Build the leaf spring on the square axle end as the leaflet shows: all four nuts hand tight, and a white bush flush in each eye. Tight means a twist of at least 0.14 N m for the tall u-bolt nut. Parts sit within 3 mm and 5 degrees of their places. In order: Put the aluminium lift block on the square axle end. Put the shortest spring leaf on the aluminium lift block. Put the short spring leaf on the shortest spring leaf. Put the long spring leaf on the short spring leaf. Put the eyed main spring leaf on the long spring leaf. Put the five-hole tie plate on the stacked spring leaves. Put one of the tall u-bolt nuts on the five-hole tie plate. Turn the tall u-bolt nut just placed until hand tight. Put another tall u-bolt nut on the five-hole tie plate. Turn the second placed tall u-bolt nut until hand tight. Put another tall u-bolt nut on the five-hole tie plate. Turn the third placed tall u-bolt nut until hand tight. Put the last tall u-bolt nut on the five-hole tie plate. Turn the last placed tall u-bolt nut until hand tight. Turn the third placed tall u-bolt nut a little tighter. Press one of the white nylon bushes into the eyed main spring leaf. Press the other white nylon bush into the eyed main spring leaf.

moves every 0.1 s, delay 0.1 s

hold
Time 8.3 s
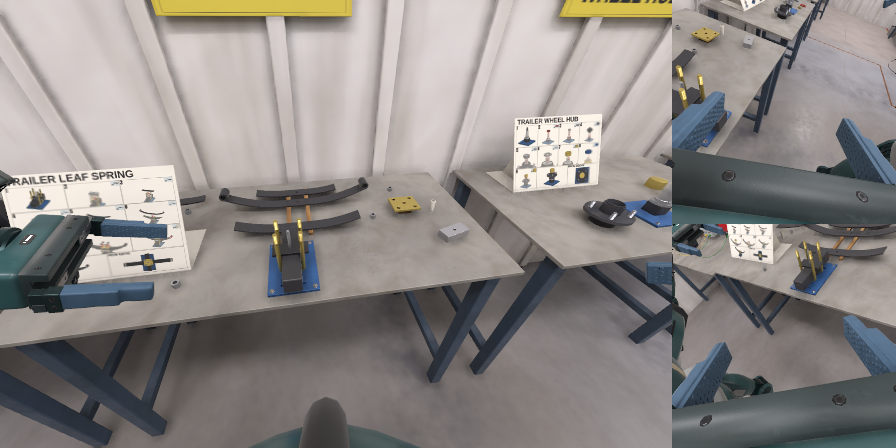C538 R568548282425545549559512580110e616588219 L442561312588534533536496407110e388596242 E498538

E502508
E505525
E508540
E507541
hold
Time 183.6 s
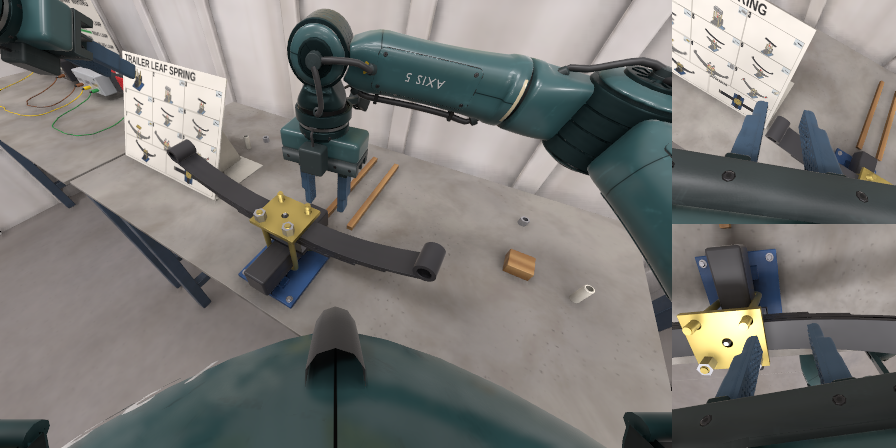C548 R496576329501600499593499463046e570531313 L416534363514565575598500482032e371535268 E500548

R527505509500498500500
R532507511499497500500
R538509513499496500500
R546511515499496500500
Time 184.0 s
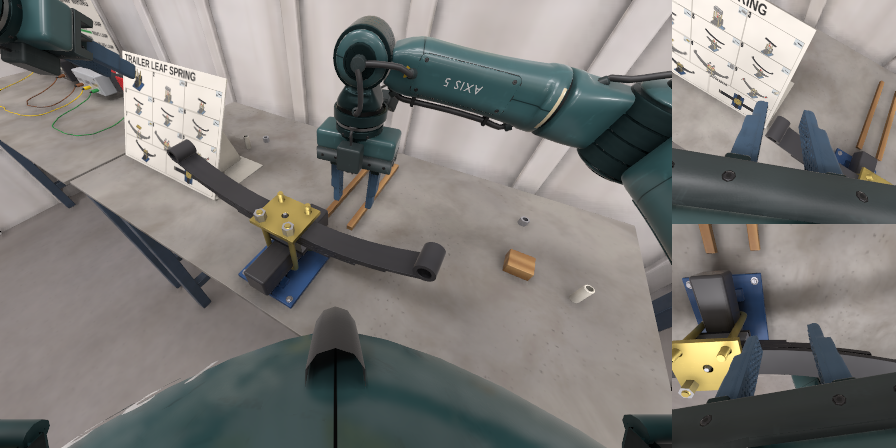C548 R508578333500600498594499467046e580534310 L416534363514565575598500482032e371535268 E500548

R552513516499496500500
R556515517499496500500
R558516518499496500500
R558516517500495500500
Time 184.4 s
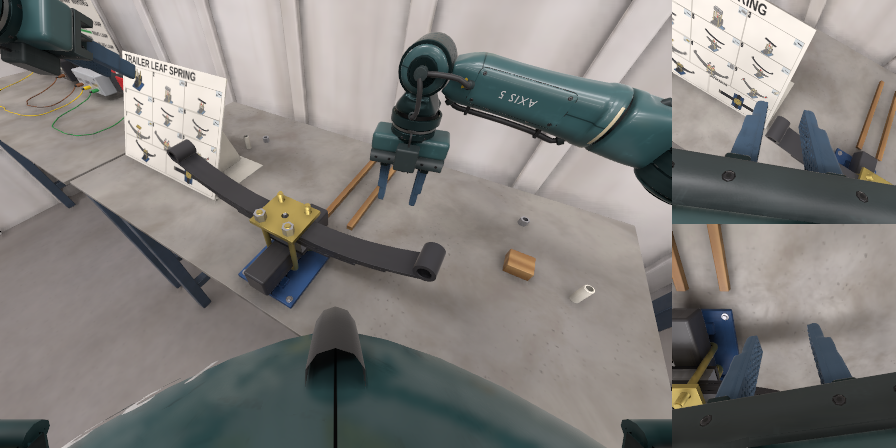C548 R530583340500600496596499473046e595537304 L416534363514565575598500482032e371535268 E500548

R558516517500495500500
R558517516500496500500
R559516516500496500500
R558515515501496500500
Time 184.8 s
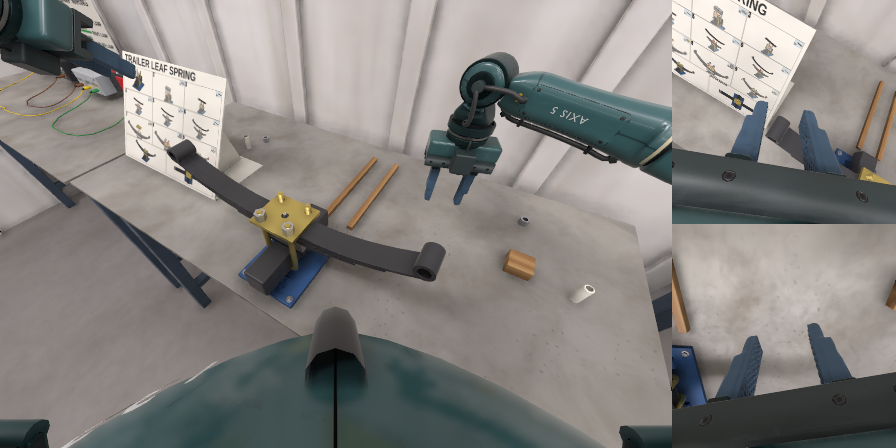C548 R555590348499600495598500479046e607540295 L416534363514565575598500482032e371535268 E500548

R559515515501496500500
R560515514501495500500
R559515513502495500500
R559515513502496499500
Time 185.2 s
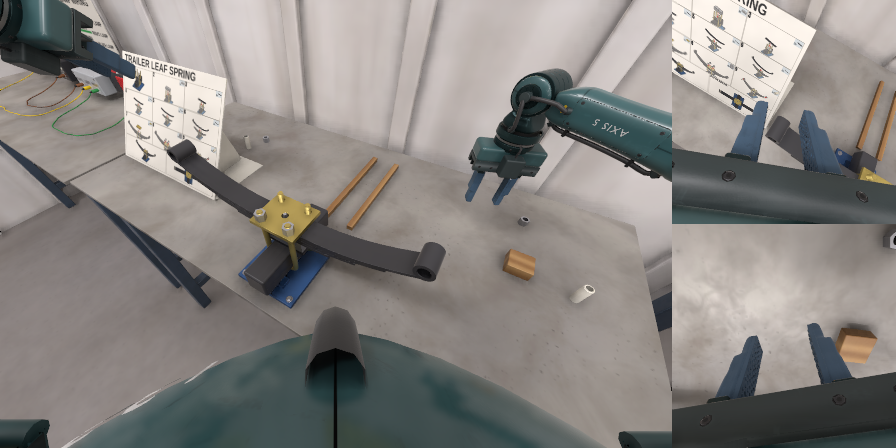C548 R580597355499600495599500486046e614543288 L416534363514565575598500482032e371535268 E500548

R558514512502496499500
R553513511502496500500
R545511509503497500500
R531509506502498499500
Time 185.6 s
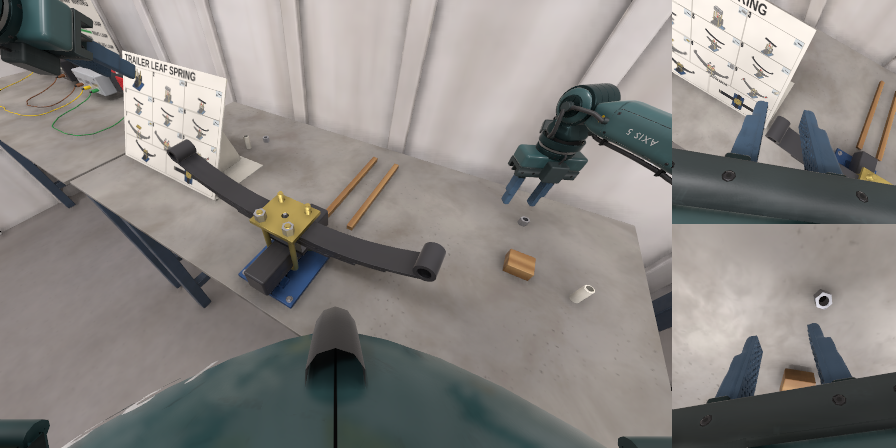C548 R605603360499600498600501492046e616544286 L416534363514565574598500482032e371535268 E500548

R518505504501498499500
R507502502
hold
R500500500
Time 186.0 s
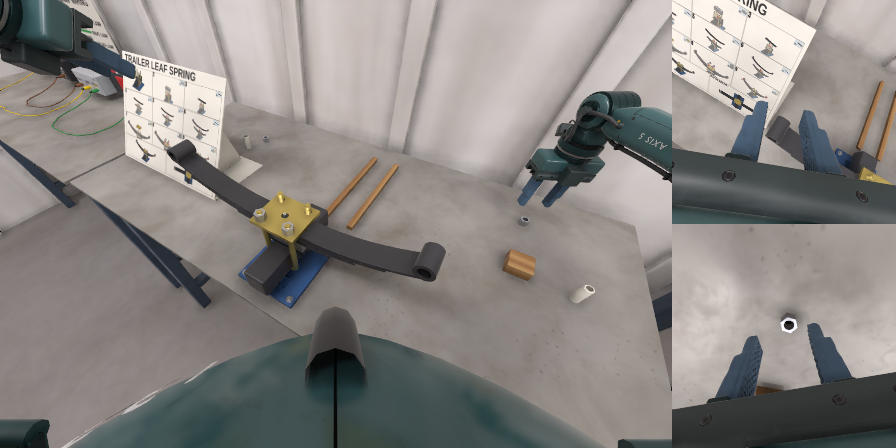C548 R614606362499600499600501495046e616545286 L416534363514565574598500482032e371535268 E500548

hold
R500501500
R500505498500501500500
R500512495500502500500
R501520494500502500500
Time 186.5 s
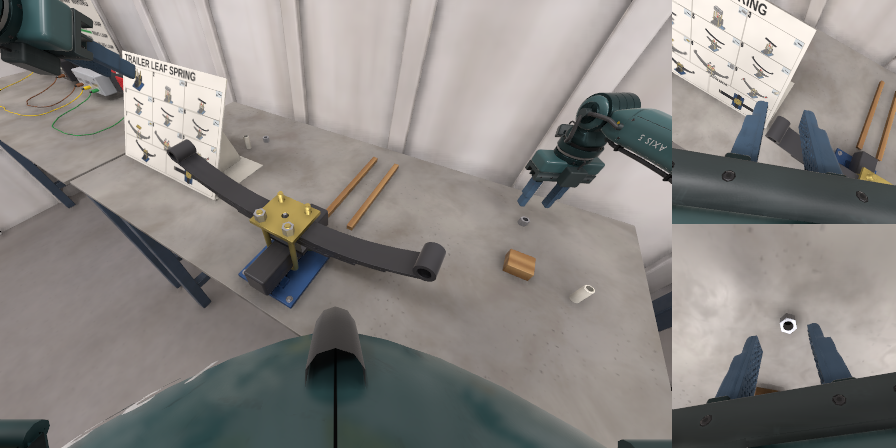C548 R614607362500600500600500494046e616546286 L416534363514565574598500482032e371535268 E500548

R501525494500502500500e502506497
R500524497
R500520499
R500514500
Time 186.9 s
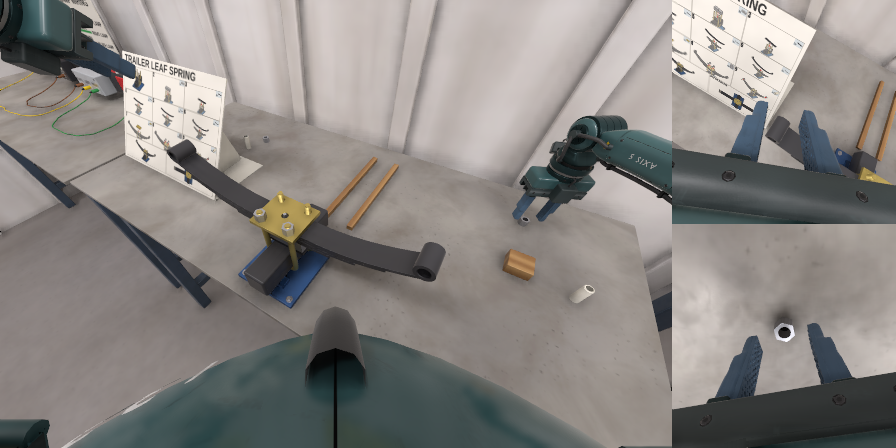C548 R614616359499600499600501492046e617548285 L416534363514565574598500482032e371535268 E500548

R500508500
R500504500
hold
hold
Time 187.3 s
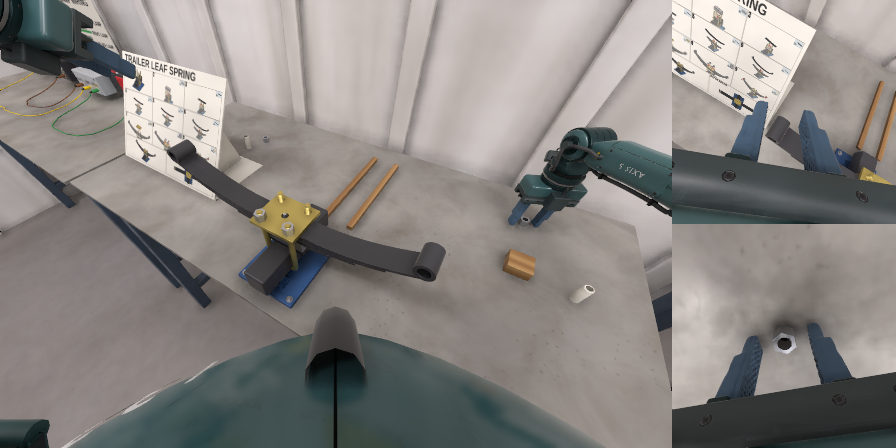C548 R614620359499600499600501492046e616550285 L416534363514565574598500482032e371535268 E500548

hold
R500500500500500500460
R500500500500500500460
R500500500500500500460
hold
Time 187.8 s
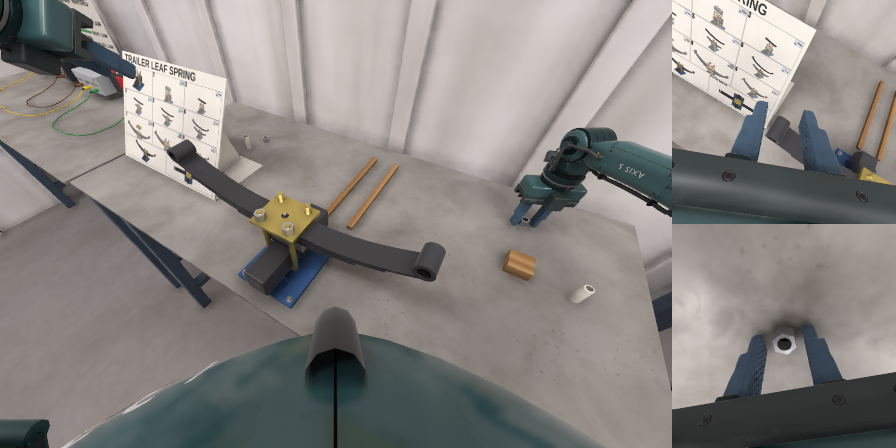C548 R614621359499600499600501492032e616550285 L416534363514565574598500482032e371535268 E500548

hold
hold
R500497500
R500493500
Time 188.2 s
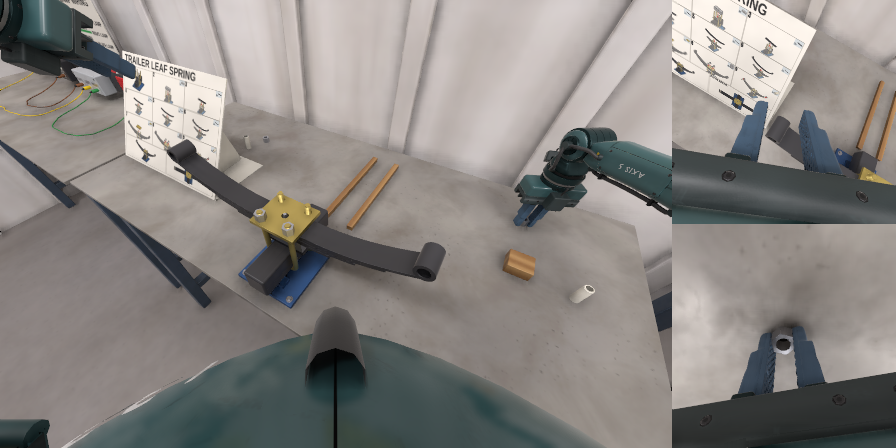C548 R614621359499600499600501492018e616550285 L416534363514565574598500482032e371535268 E500548

R499487500500499500500
R496481500500496500500
R489478500499491501500
R481477499499484501500
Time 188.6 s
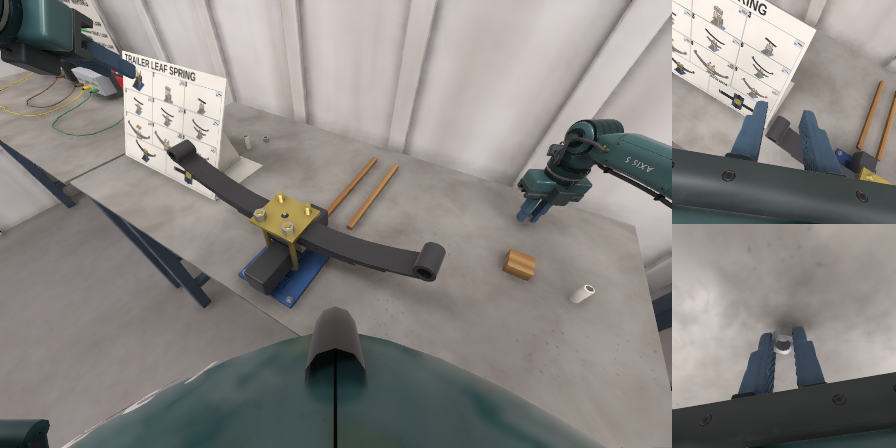C548 R614615359499600500600501494018e617548284 L416534363514565574598500482032e371535268 E500548

R473481498499476501500
R467485498499470502500
R462488497499467502500
R461489497499466502500
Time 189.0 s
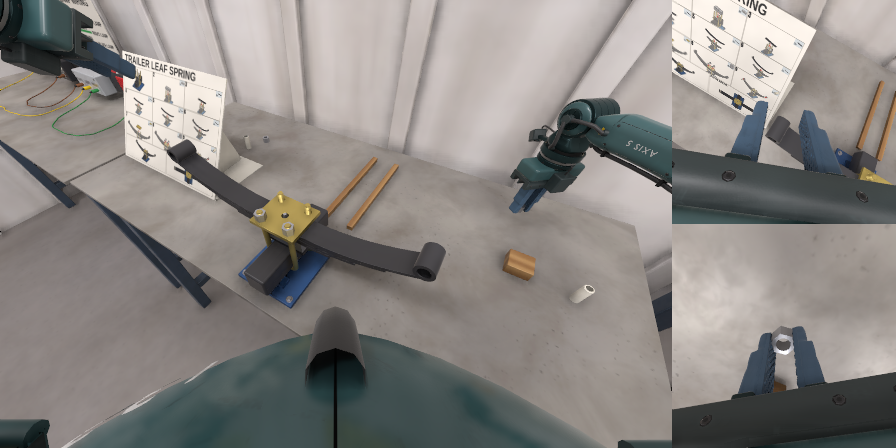C548 R603607359498600498596502527018e617545285 L416534363514565575598500482032e371535268 E500548

R461489497499466502500
R462490496499467502500
R461490496499466502500
R462490496499466502500
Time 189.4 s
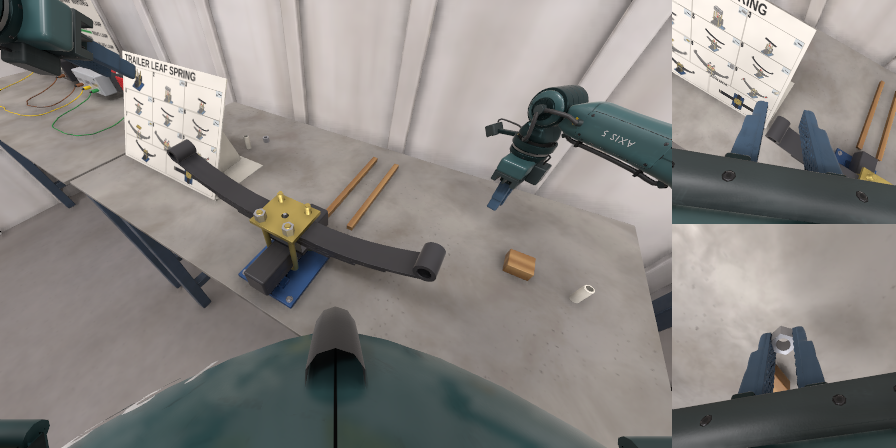C548 R586602357498600495570505571018e614544288 L416534363514565574598500482032e371535268 E500548

R461489496500466502500e489494512
R461489495500466502500e489494511
R462489495500467502500e487495513
R462489495500466502500
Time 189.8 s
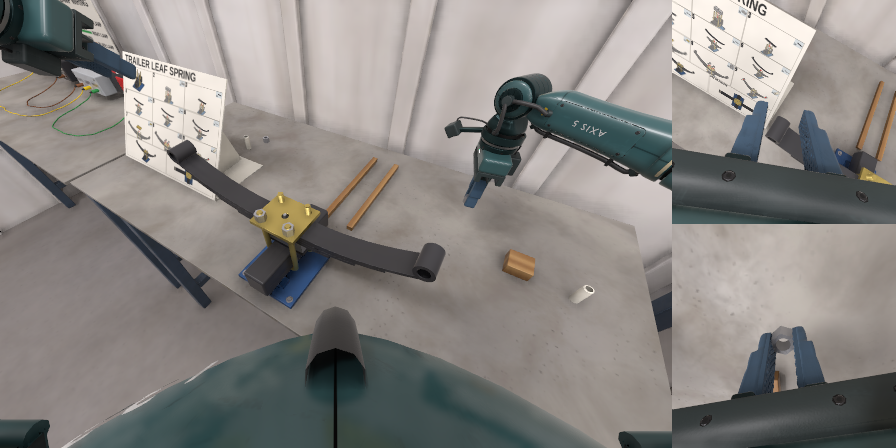C548 R570598355498600493526507596018e610543293 L416534363514565575598500482032e371535268 E500548

R462489494500466501500
R461487494500466502500
R462488494500467502500
R462488495501467502500
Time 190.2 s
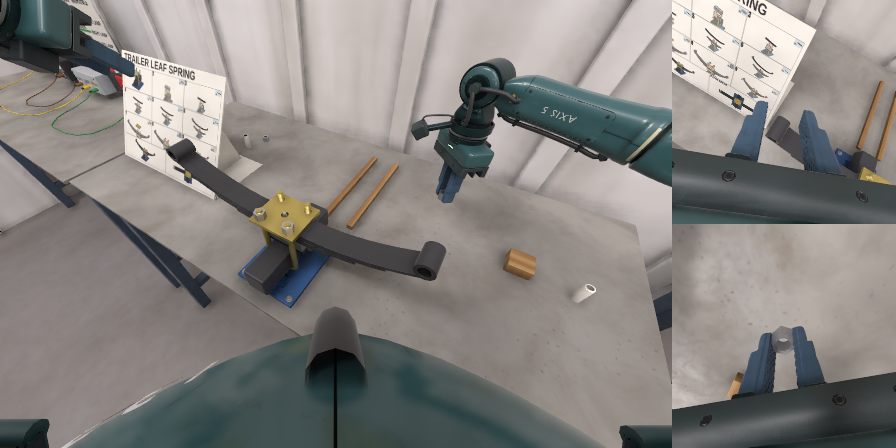C548 R553592352500600492476507597018e603540299 L416534363514565574598500482032e371535268 E500548

R461487495501466502500
R462487494501466502500
R462487493501466502500
R462487494501467502500
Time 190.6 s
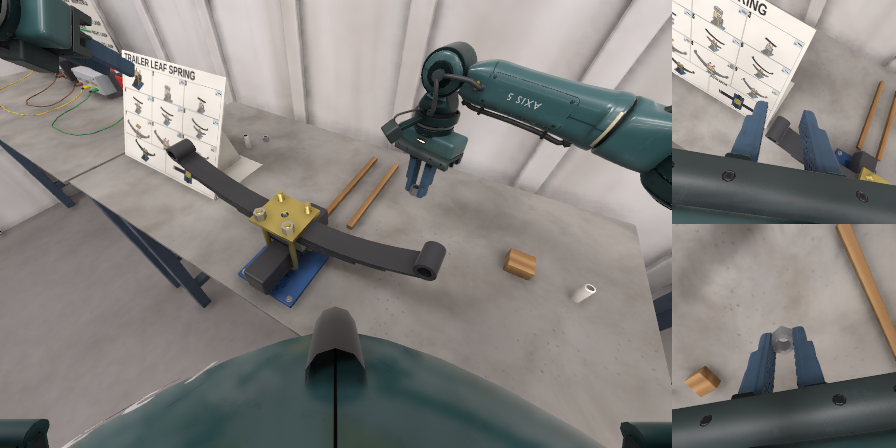C548 R537587350501600493431505573018e595538304 L416534363514565574598500482032e371535268 E500548

R462487494501467502500
R461488493501466502500
R462489493501466502500
R462489492501466502500
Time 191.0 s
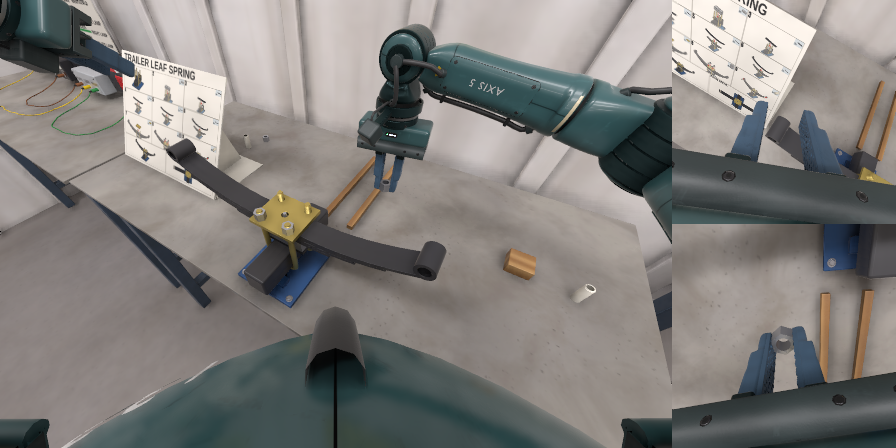C548 R520581347501600495405503530018e584536309 L416534363514565574598500482032e371535268 E500548

R461490492502467502500
R460491491502466502500
R461493491502466502500
R461494491502466502500
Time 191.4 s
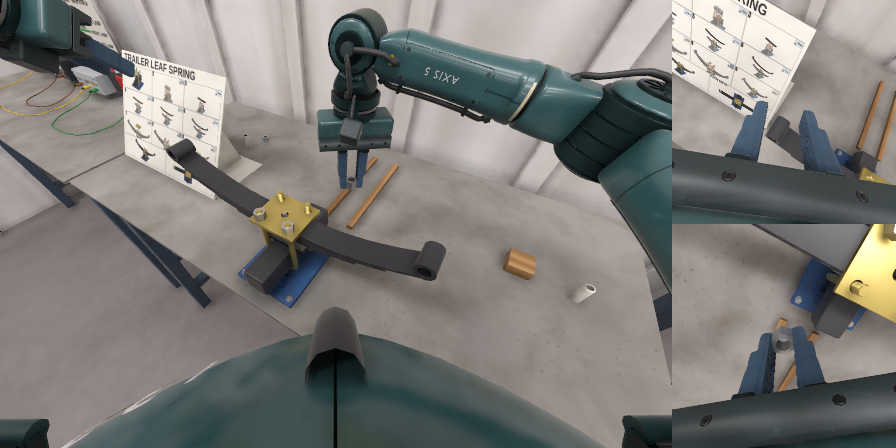C548 R503577343501600497402500479018e571533313 L416534363514565574598500482032e371535268 E500548

R463495491502468501500
R467497491501472501500
R475499493501479501500
R483499495501486501500
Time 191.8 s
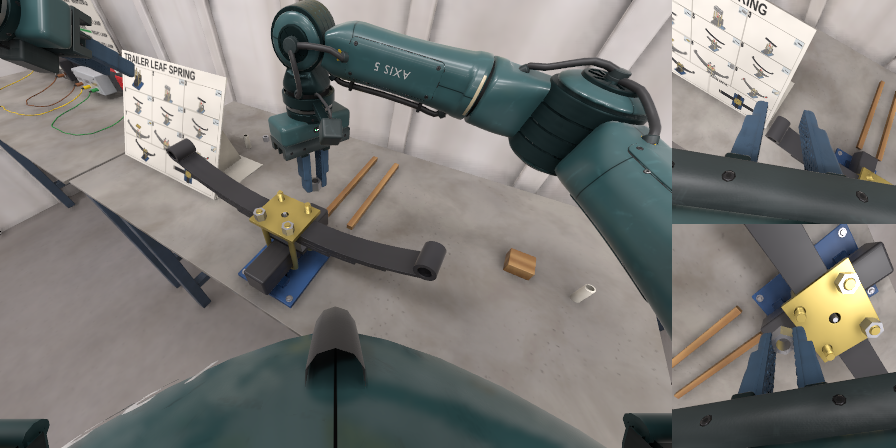C548 R488575339500600499422500437018e559532314 L416534363514565574598500482032e371535268 E500548

R491499498501492501500
R497500499
hold
hold
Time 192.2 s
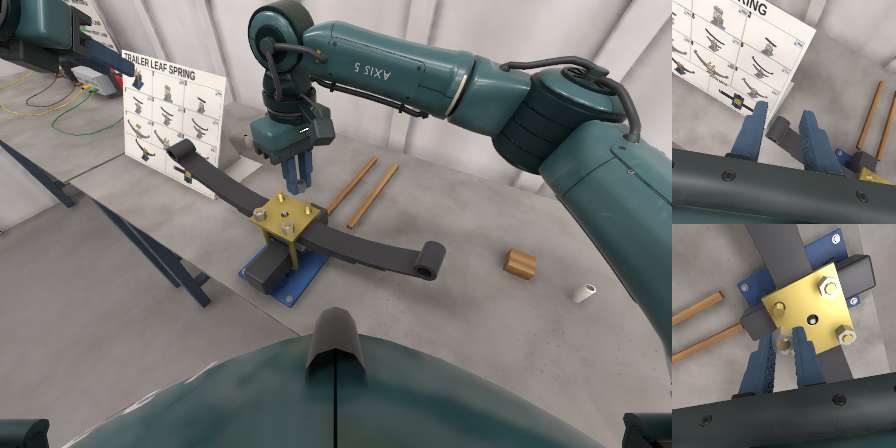C548 R483575337499600500432500426018e555532314 L416534363514565574598500482032e371535268 E500548

R500500500
R501502499
R503505498500500499500
R505508497
R506511496500500499500
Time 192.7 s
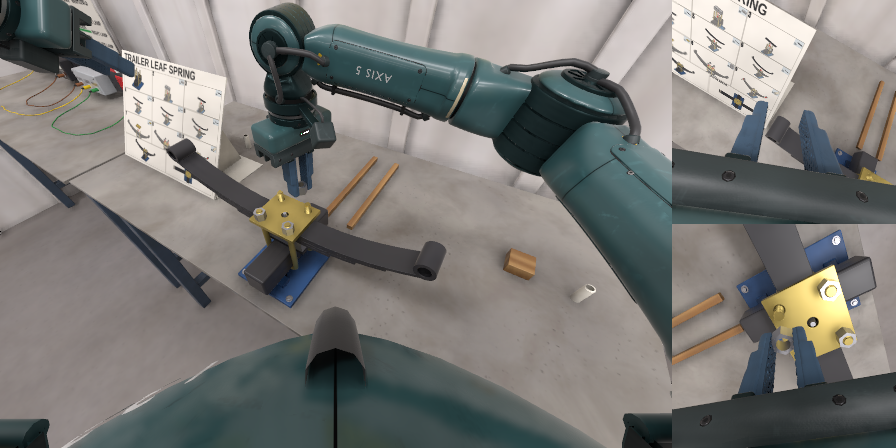C548 R483576337500600500432500427018e555532314 L416534363514565574598500482032e371535268 E500548

R504511497501500499500
R502508498
R500504499
R500502500
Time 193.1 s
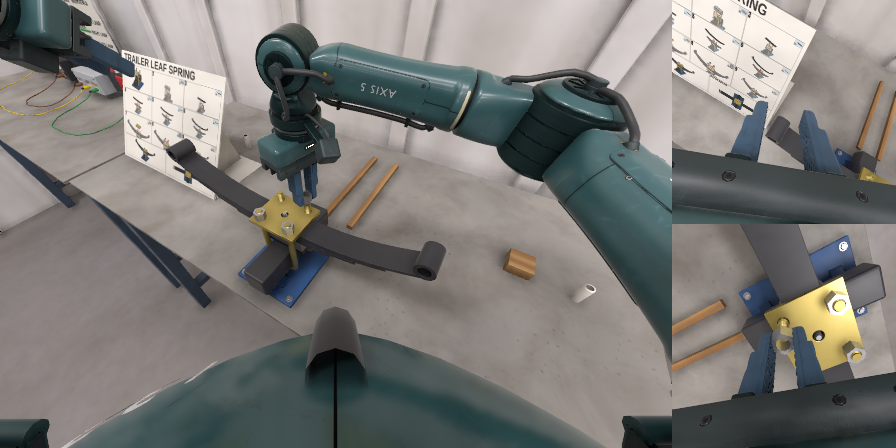C548 R485580336501600501432501426018e557534314 L416534363514565574598500482032e371535268 E500548

hold
hold
hold
R500501500
R500503500
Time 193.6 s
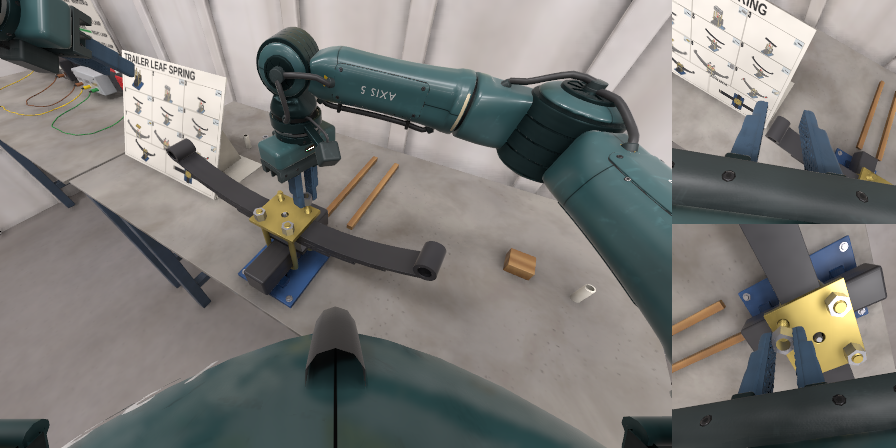C548 R485580336501600501432501426018e557534314 L416534363514565574598500482032e371535268 E500548

R500505500
R501506500
R500507500
R500507500
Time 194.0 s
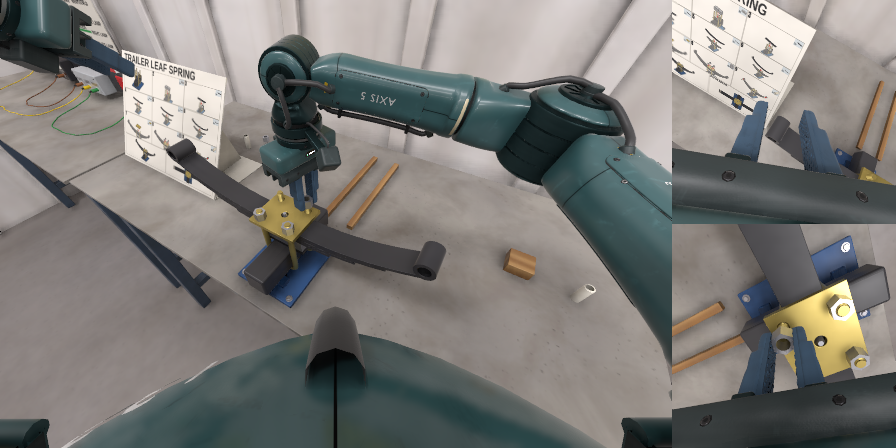C548 R485583336501600501432501426018e558535314 L416534363514565574598500482032e371535268 E500548

R500505500
R500504500
R500503500
hold
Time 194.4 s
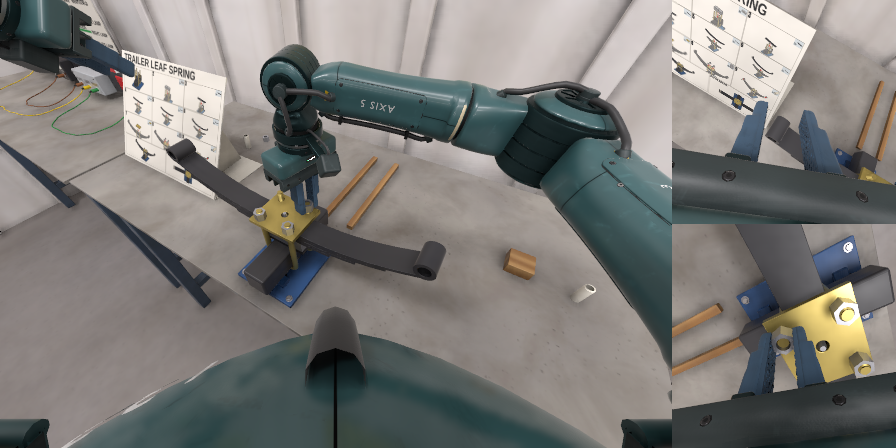C548 R485585336501600501432501426018e558537314 L416534363514565575598500482032e371535268 E500548

hold
R500502501500523500500
R500502501500546500500
R500502501500555500500
R500502501500556500500
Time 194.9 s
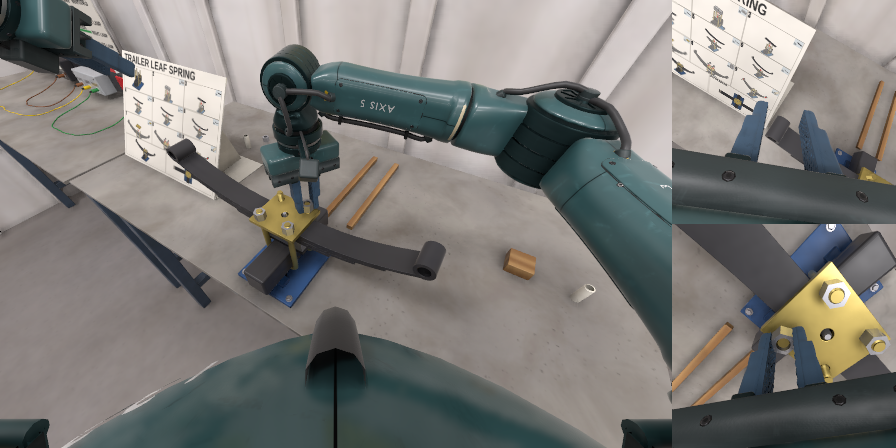C548 R485585336501600501408502461018e558537314 L416534363514565575598500482032e371535268 E500548

R500502501500556500500
R500502500500556500500
R500502500500556500500
R500502500500556501500
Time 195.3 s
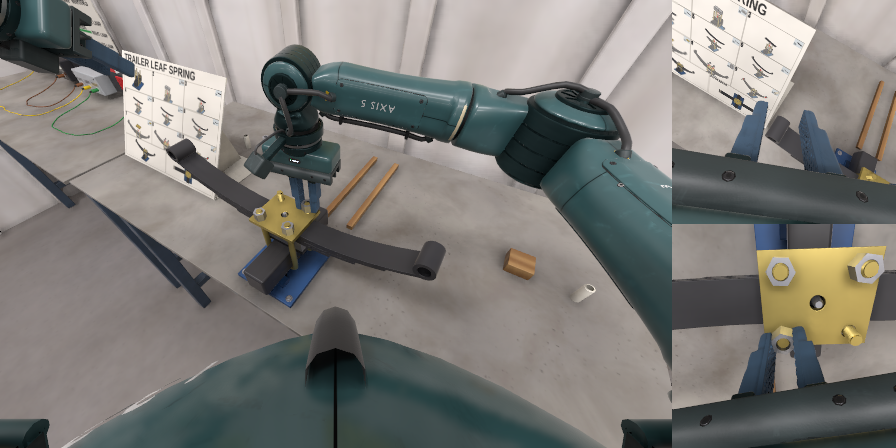C548 R486585336502600501409501541018e558537314 L416534363514565575598500482032e371535268 E500548

R500502500500556501500
R499502500500556500500
R499502500500556500500
R499502500500557500500
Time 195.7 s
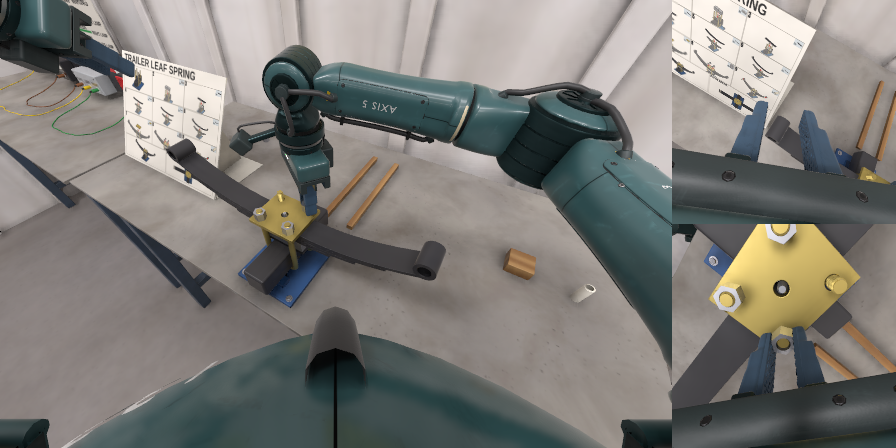C548 R486585335502600501468500595018e558537314 L416534363514565575598500482032e371535268 E500548

R499502500500557500500
R499502500500556500500
R498502501500556500500
R498502501500556500500
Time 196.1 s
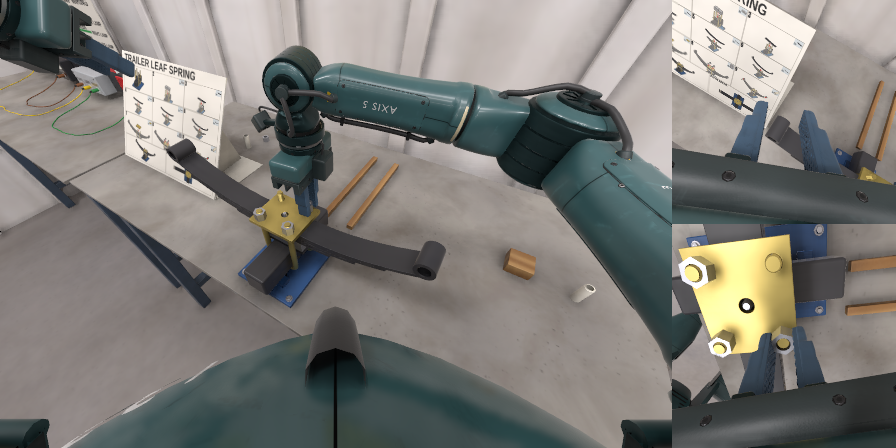C548 R486585335501600500548499588018e558537314 L416534363514565575598500482032e371535268 E500548

R498502501501556500500
R498502501501556500500
R498502501500557500500
R498502502500556500500
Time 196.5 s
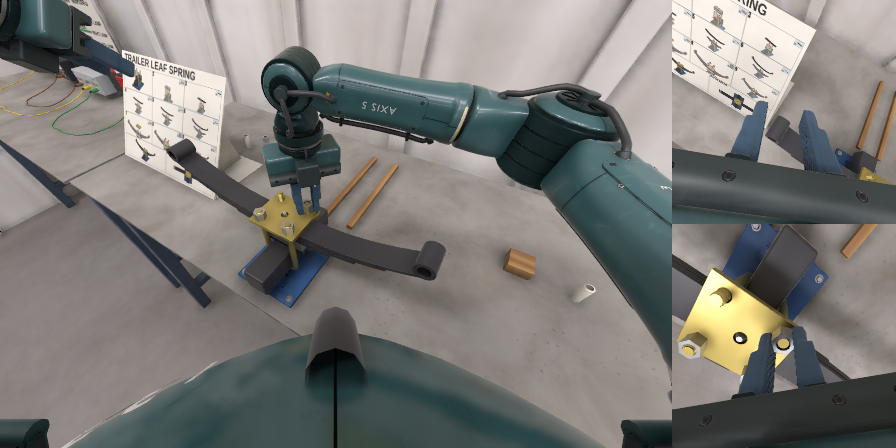C548 R486585335501600500597499524018e558537314 L416534363514565575598500482032e371535268 E500548

R499502502501556500500
R499502502501552500500e499505500 Le500499500
R499502502500534500500
R500502502500513500511
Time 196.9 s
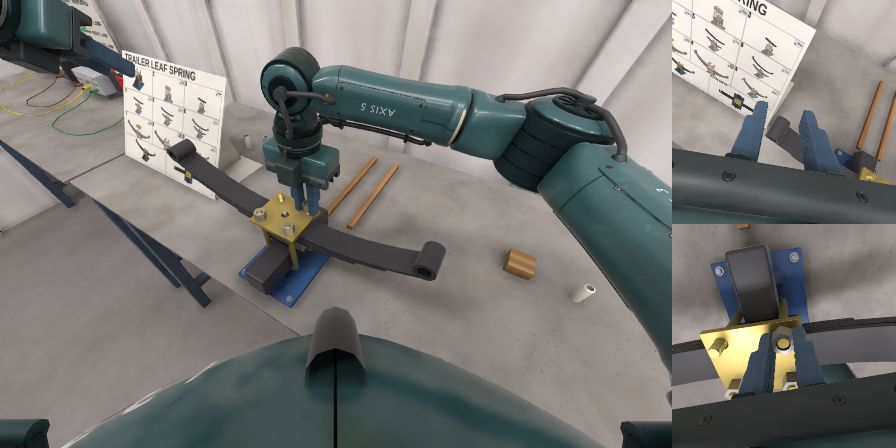C548 R485585335501600500587499451018e558538314 L416534363514565575598500482032e371535268 E500548

hold
R500502501500497500500
R500500500500477500500
R500499499500455500500
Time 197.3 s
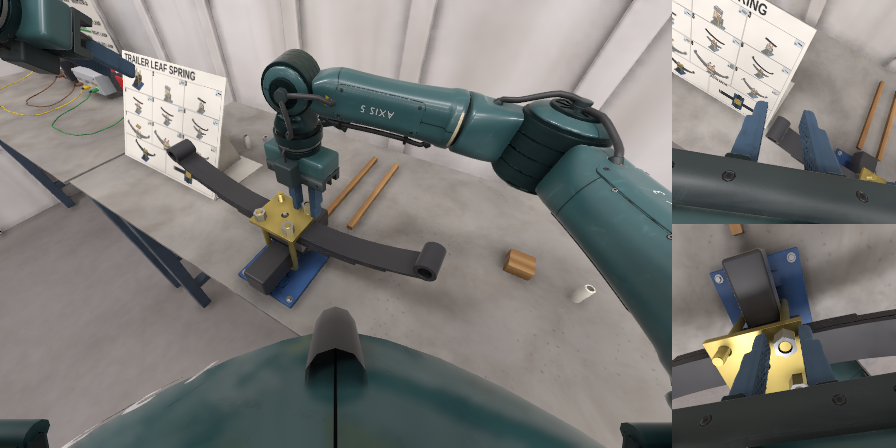C548 R485586335501600500587499451029e558539314 L416534363514565574598500482032e371535268 E500548

R501499500500446500500
R501500500500444500500
R501500500500444500500
R501500500500443500500
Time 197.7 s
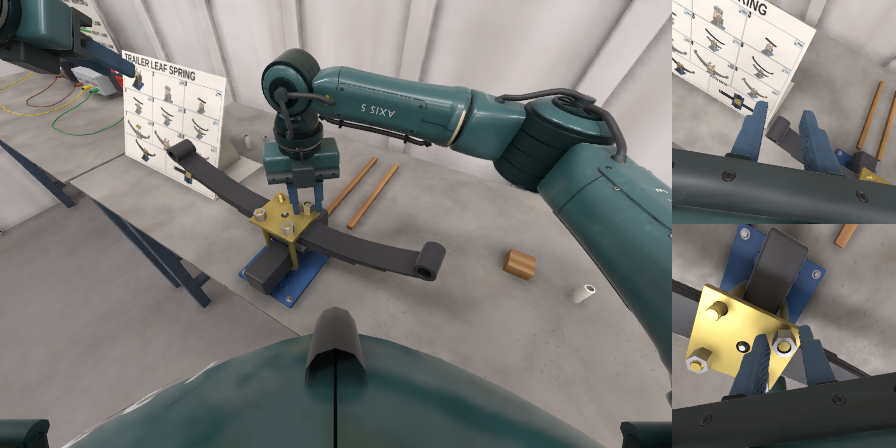C548 R486585335501600500596499529029e558538314 L416534363514565574598500482032e371535268 E500548

R501500501500444500500
R500500501500445501500
R500500501500444501500
R500500500500444500500
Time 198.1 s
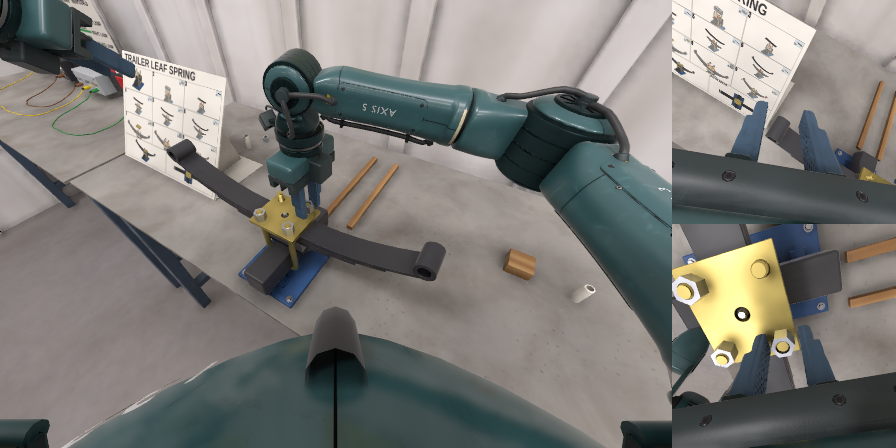C548 R486585335501600500543499590029e558538314 L416534363514565574598500482032e371535268 E500548

R500500501500444500500
R500500501500444500500
R500500501500444500500
R499500501500443500500
